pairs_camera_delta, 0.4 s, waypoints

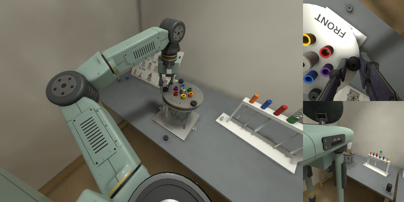R 69 -65 560, 0 71 70, -100 -5 5, 24. Base. Head 22 45. Camera 1352, 0 -71 -70

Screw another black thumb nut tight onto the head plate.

position x=+0 y=+0 z=-1 rotation rx=-0.1 ry=+21.3 rz=+20.9 grip=+15 | base forward=+0 left=+0 turn_left=+0.0
